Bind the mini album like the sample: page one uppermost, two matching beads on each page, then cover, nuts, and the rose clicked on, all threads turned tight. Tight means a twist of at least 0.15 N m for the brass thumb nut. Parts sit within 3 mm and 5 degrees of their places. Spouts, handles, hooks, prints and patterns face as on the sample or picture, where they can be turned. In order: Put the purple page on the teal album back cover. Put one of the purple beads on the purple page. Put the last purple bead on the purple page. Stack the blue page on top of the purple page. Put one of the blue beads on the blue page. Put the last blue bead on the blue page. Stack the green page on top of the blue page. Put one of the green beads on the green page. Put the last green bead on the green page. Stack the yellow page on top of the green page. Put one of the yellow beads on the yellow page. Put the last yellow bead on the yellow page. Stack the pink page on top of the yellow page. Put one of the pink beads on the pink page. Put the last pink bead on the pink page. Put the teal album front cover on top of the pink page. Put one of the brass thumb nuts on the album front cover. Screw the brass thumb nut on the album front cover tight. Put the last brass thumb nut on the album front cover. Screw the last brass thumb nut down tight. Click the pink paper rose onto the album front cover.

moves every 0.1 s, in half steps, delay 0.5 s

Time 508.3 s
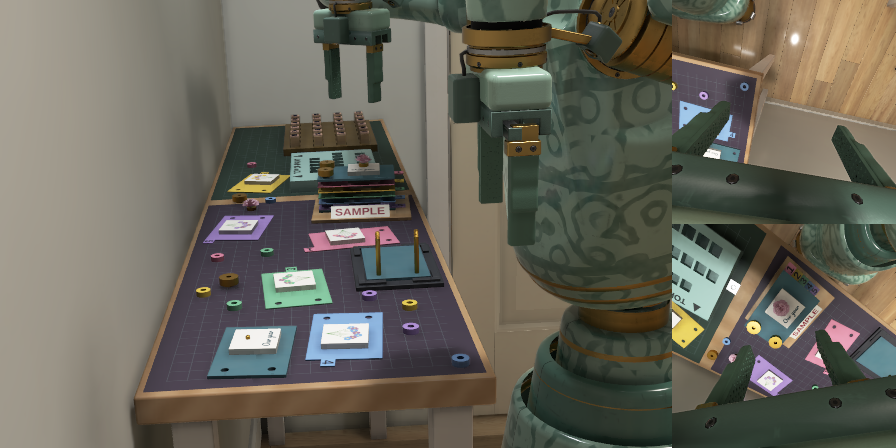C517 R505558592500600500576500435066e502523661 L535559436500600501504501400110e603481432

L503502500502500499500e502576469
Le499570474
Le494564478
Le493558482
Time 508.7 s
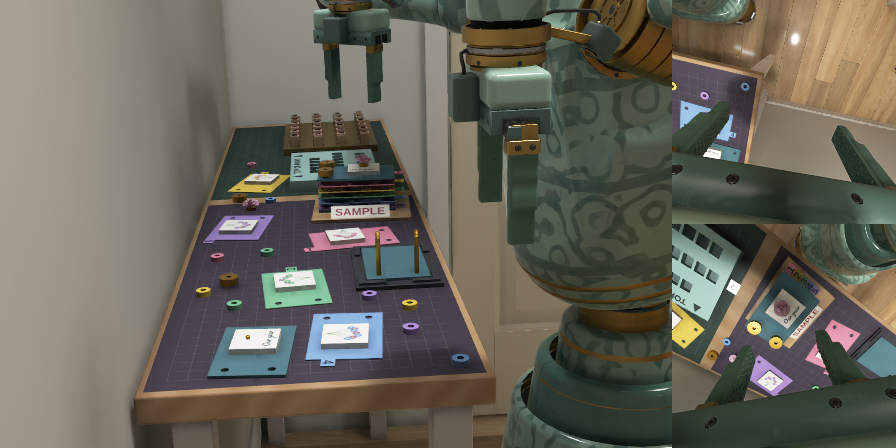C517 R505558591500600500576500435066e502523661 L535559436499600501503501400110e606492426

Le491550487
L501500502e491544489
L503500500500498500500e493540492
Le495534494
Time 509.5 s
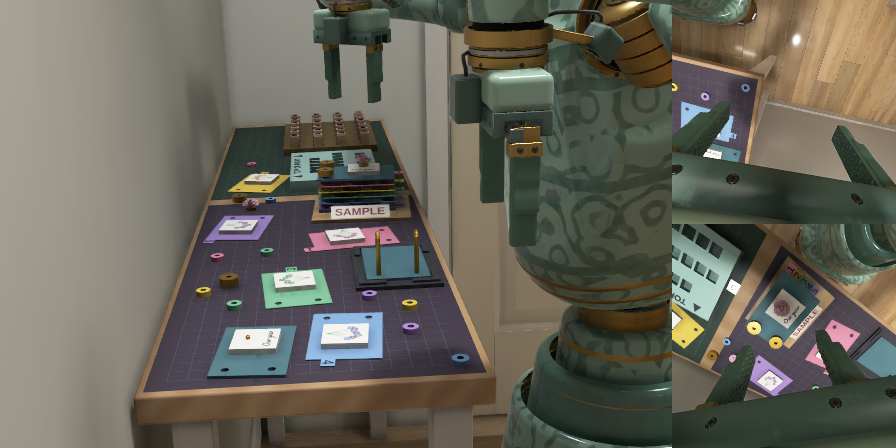C517 R505558591500600500576500435066e502523661 L534559436499600500503500400110e605516418

L501500502
Re500500500 L501500502e493518498
Le493522495
hold
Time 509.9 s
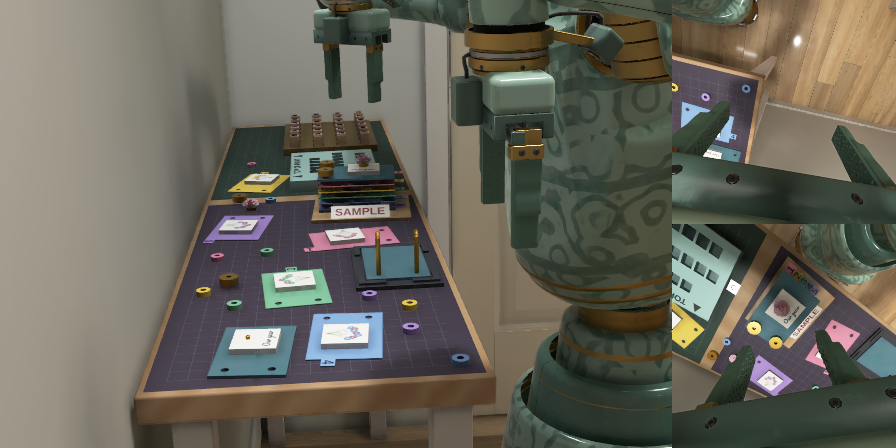C517 R505558591500600500576500435066e502523661 L534559436500600501503501400110e603522418

hold
L501500502
hold
hold
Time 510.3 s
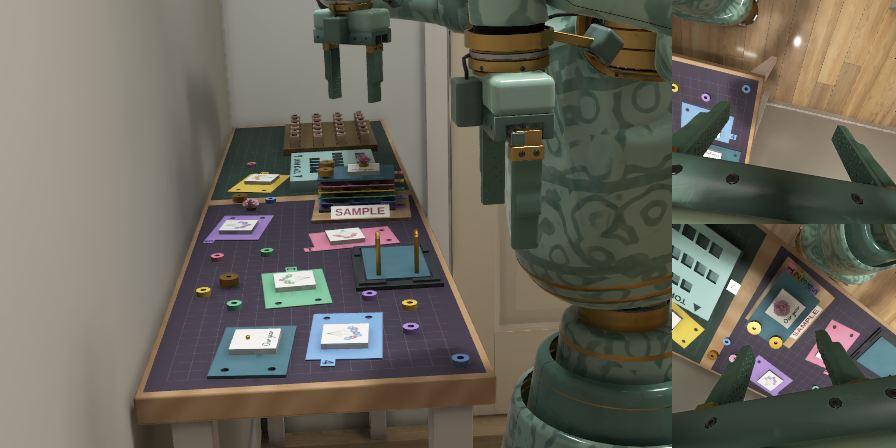C517 R505558592500600500576500435066e502523661 L535559436500600500503500400110e602526417

hold
R500500500 L500500500
R500502500e504500502 Le500498500
Re507498502 Le504488502
Re510496502 L502500499e508478501
Re513496502 Le510474502
Re515494503 Le510468502
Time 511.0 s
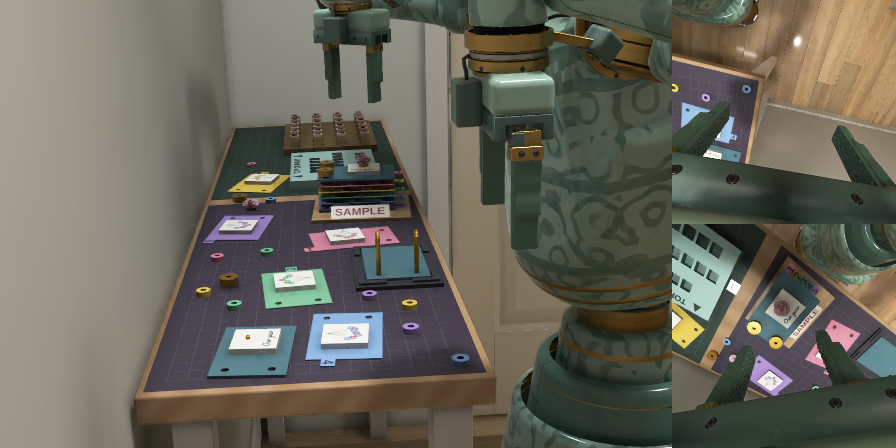C517 R505558591500600500576500435066e502523661 L535559437500600500503500400110e602527417

Re515494503 Le510462502
Re515494503 Le508460501
R501500502e518492503 Le508462501
Re520490501 Le507460502
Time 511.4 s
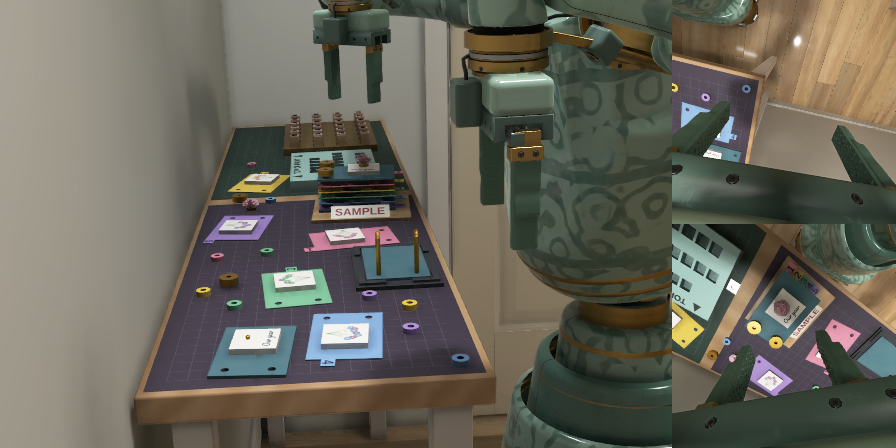C517 R505559591500600500576500435066e504522662 L535559436500600500504500400110e603523417

Re520490501 Le506460500
Re517492501 Le506462500
Re514492501 Le504468502
R501498502e511492501 L503498500e503474500
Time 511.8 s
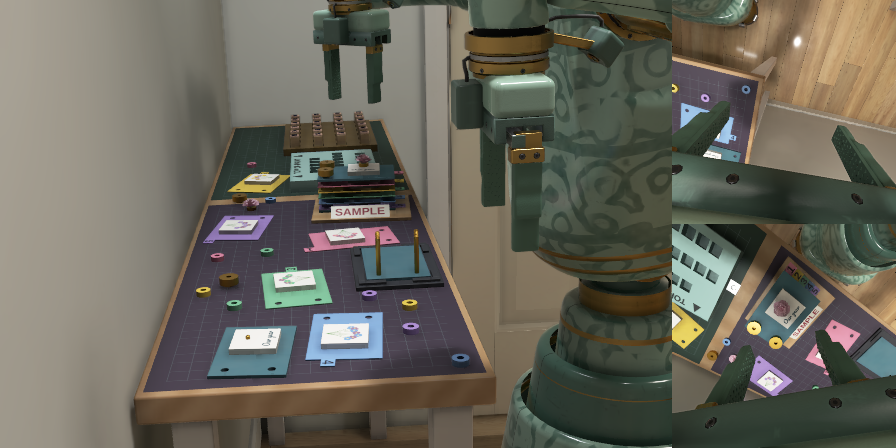C517 R505559591500600500576500435066e507521662 L534559436500600500503500400110e604515418

Re508494501 Le503480500
Re506496500 Le503488500
hold
R500498500
